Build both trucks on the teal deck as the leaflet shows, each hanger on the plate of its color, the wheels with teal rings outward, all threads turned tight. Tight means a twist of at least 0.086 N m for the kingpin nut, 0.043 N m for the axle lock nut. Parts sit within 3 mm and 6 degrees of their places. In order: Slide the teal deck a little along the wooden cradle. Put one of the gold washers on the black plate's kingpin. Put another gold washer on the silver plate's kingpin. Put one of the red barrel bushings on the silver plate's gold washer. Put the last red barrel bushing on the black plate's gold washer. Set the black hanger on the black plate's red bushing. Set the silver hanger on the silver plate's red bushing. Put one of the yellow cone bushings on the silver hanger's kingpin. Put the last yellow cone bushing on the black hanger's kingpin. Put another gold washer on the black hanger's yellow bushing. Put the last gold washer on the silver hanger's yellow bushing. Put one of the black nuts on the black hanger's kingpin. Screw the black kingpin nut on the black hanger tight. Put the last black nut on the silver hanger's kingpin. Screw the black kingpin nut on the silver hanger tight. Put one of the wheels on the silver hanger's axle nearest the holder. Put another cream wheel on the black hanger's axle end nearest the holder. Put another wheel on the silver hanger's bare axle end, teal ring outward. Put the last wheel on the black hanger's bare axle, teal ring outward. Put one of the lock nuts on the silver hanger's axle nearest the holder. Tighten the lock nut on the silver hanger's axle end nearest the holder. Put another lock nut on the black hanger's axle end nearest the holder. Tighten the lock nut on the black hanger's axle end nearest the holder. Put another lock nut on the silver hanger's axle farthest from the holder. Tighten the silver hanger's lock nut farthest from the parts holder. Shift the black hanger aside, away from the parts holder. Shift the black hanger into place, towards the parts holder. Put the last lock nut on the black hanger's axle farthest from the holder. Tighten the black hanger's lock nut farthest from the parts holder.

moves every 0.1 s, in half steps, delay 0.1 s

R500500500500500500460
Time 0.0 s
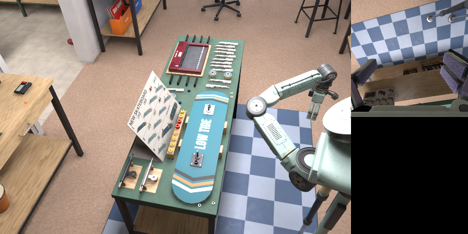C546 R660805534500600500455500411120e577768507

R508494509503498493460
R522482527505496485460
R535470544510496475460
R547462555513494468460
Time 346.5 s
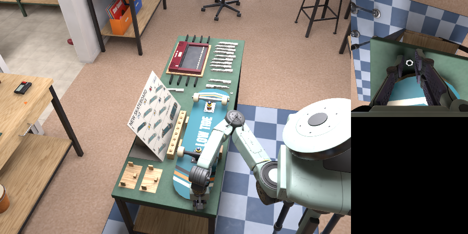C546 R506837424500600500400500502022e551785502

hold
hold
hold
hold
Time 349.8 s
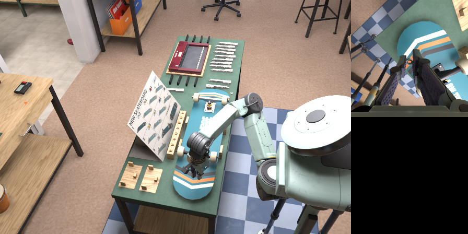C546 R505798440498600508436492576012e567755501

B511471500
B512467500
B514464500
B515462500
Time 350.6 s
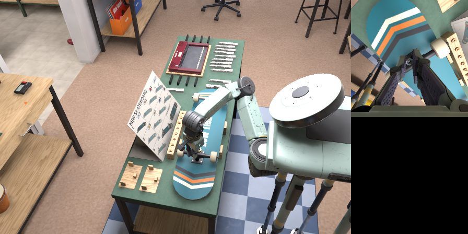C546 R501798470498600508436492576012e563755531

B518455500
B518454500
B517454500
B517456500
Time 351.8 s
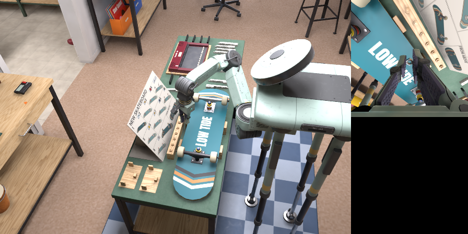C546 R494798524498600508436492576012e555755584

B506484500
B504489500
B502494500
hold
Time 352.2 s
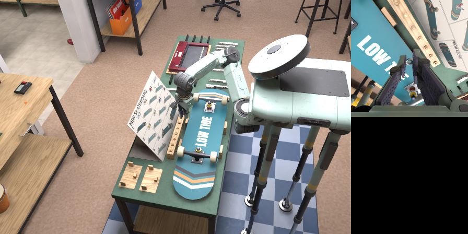C546 R493798532498600508436492576012e554755592

hold
R500500500499544503500e505492497
R500500500498590508500e502498499
R500500500496612509500e502500499
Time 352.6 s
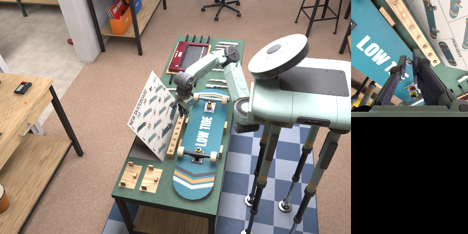C546 R493798532498600508444492582012e555754592

R500500500496614509500e502498499
R500500500498614508500e500498500
R500500500498614508500e498500501
R500500500496614509500e503496498
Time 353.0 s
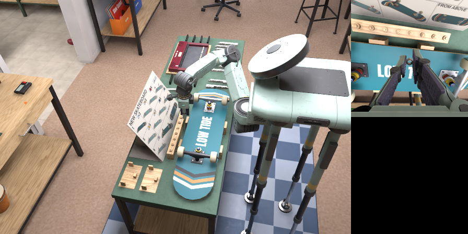C546 R493797532498600508521493597012e555754592

R500502504499606510500e507498500
R499512522501576509500
R496526543505544508500
R495542567510528508500
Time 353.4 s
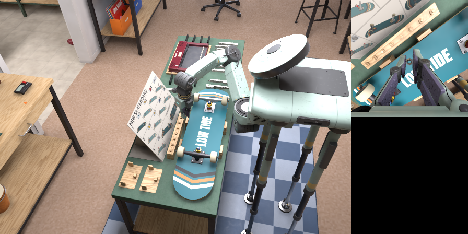C546 R493799534497600509580497560012e557754592

R496550583514528510500e545518514
R496554590515532509500
R495552589515530509500
R496546576514526510500
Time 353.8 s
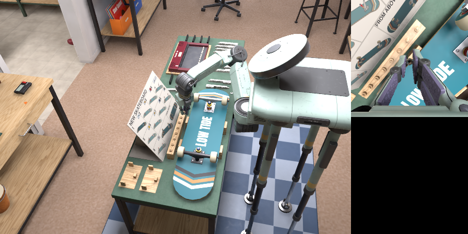C546 R492808550494598518591498541012e566757595

R497534559510520508500
R499518532508512505500
R499506510
hold
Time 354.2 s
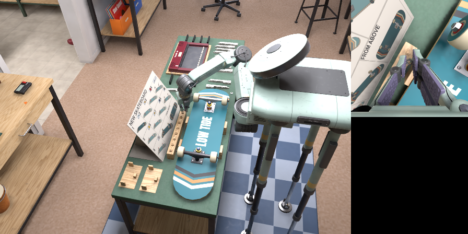C546 R491816562493596526596500527012e572758596

hold
R496508505
R493516511
R491522515
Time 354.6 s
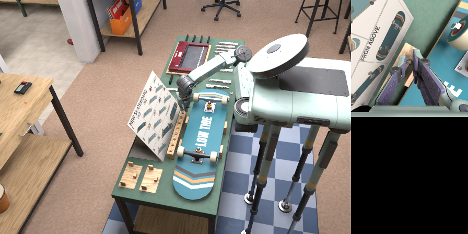C546 R491816563492596527596500527012e571758596

R492520514499498498500
R494516509
R496512505
R498508504
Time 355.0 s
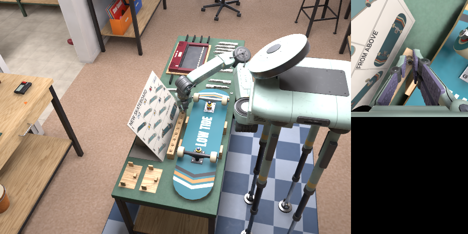C546 R490820565493596526596499527012e571760597

R499504506497500499500
R497502507485500498500
R497502507471500492500
R499504506464500492500
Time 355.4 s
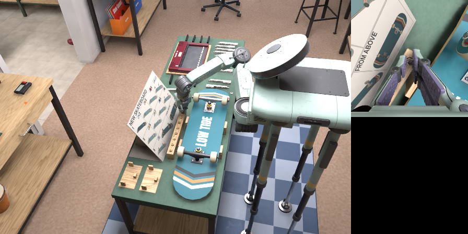C546 R489822566494597522596500528012e571762598

R499506506466500491500
R499504503478500495500
R500502500
hold
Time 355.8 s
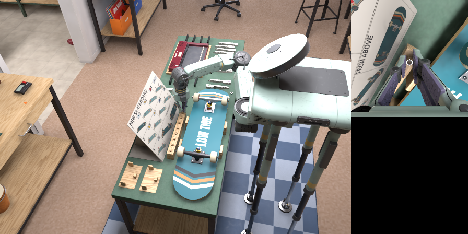C546 R489822567500600500596500527012e573770600

hold
hold
R500500500499500498510
R500500500499500498509
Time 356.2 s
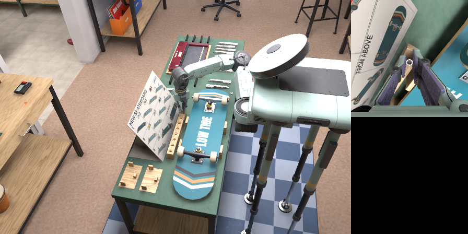C546 R489823567500600500596500527012e573770600

hold
hold
R500500500492500498500
R500500500478500495500
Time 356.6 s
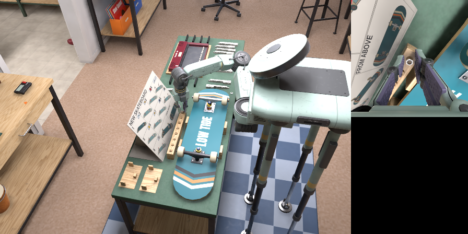C546 R489823567500600499596500527021e572770600

R500502500469500491500
R500502500465500489500
R500500500464500487500e488546510
R498500501462500489500
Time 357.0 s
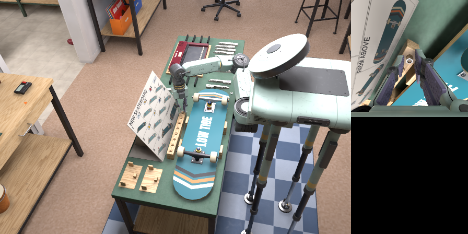C546 R489823567506598480596500527021e572776602

R498500501463498490500
R501498502463498490500e489530505
R501498502463500490500e489514502
R500498500465500489500
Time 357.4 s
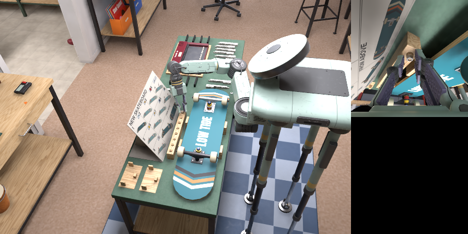C546 R489822567513588454596500528021e569785604

R498498501464500487500
R499500503462498489500e482526502
R499500503471500492500
R500498500486500497500
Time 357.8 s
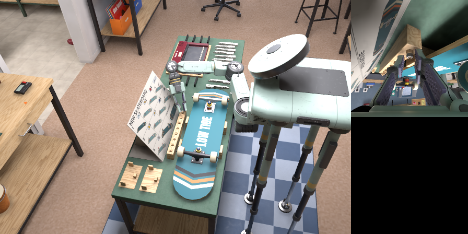C546 R489822568520571433596500529021e566790604

hold
R500500500
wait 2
R499502498
R501502497502502499479
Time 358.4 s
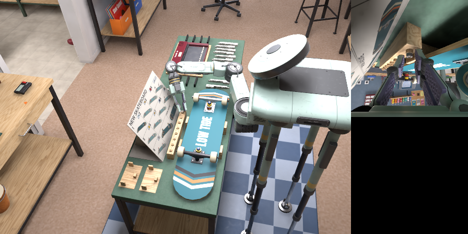C546 R489822568521567429596500529021e565791604

hold
hold
hold
hold
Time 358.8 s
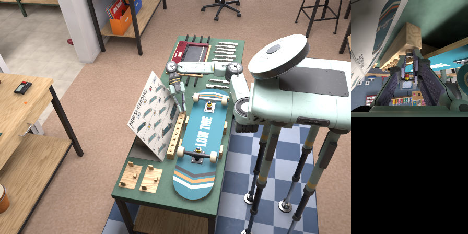C546 R489822567521567429596500528013e566791604

hold
hold
hold
R499478498500498500500
R497452495500496500500
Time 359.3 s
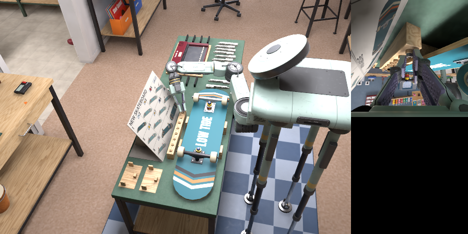C546 R489822568521567429596500528012e566791604

R497430481506488501500e477432491
R494416464508478502500e465406482
R490410447511470502500
R488414439511466502500
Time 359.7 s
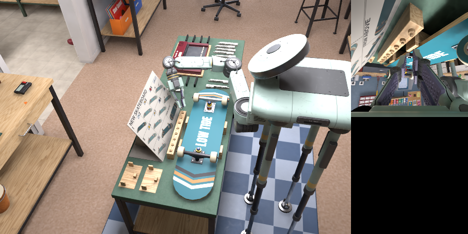C546 R488809564526570433593499536012e562778602

R485424431510462501500
R485438424510462501500
R483458414510462501500
R483474409509464499500
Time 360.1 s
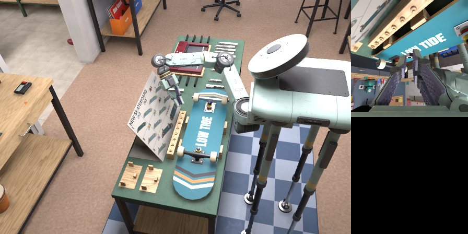C546 R485793550541575448581497558012e547767596

R483488416506470498500
R484496434501472502500
R493500462482456516500e466500484
R498502485462434529500e487502494
